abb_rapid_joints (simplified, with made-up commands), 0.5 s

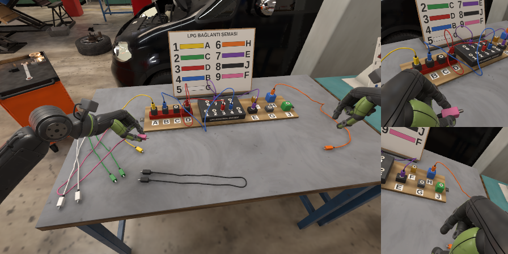R joints 103 81 -93 105 79 -64 41, 494 -395 1037, 3 17 -98, 98 -17 0, 12, tips 15 28 124, 15 66 125, 6 44 74, -10 40 66, -21 39 60. L joints 22 56 -16 121 70 -62 49, 455 189 970, -2 -63 -78, -100 3 0, 1, tips 15 -35 124, 16 -58 125, 7 -45 63, -11 -43 56, -22 -42 51. Torso joints 405. Base. Head 4 45. Camera 103 5 1376, 70 5 -71, 7 -100 0
T_ROB_R: MoveAbsJ [103.0,80.5,-92.6,105.4,79.5,-63.8,41.0], v10, fine, tool0;
T_ROB_R: g_MoveTo 11.8;
T_ROB_R: Set_thumb [14.8,27.8,124.1];
T_ROB_R: Set_index [15.1,65.6,125.3];
T_ROB_R: Set_middle [6.2,43.6,74.4];
T_ROB_R: Set_ring [-10.0,40.0,66.1];
T_ROB_R: Set_little [-21.3,38.7,59.5];
T_ROB_L: MoveAbsJ [22.4,56.0,-16.0,121.2,70.1,-61.8,49.3], v10, fine, tool0;
T_ROB_L: g_MoveTo 0.9;
T_ROB_L: Set_thumb [15.3,-35.3,123.9];
T_ROB_L: Set_index [16.4,-57.7,125.3];
T_ROB_L: Set_middle [6.6,-44.6,63.0];
T_ROB_L: Set_ring [-10.5,-42.6,55.7];
T_ROB_L: Set_little [-22.1,-42.1,51.3];
Set_torso [405.3];
Set_base [0.0,0.0,0.0];
Set_head [3.8,45.3];

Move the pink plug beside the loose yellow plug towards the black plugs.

T_ROB_R: MoveAbsJ [103.0,80.5,-92.7,105.3,79.5,-63.8,41.0], v10, fine, tool0;
T_ROB_R: g_MoveTo 11.5;
T_ROB_R: Set_thumb [14.7,27.9,124.1];
T_ROB_R: Set_index [14.4,66.1,124.8];
T_ROB_R: Set_middle [6.1,43.6,74.6];
T_ROB_R: Set_ring [-10.1,40.8,65.8];
T_ROB_R: Set_little [-21.1,38.6,59.5];
T_ROB_L: MoveAbsJ [9.9,60.0,-13.5,133.7,72.1,-56.9,47.0], v200, fine, tool0;
T_ROB_L: g_MoveTo 0.0;
T_ROB_L: Set_thumb [19.1,-64.1,110.8];
T_ROB_L: Set_index [21.5,-28.6,110.2];
T_ROB_L: Set_ring [-10.7,-42.8,55.4];
T_ROB_L: Set_little [-21.7,-42.0,51.3];
Set_base [0.1,-0.2,0.0];
Set_head [3.7,45.3];
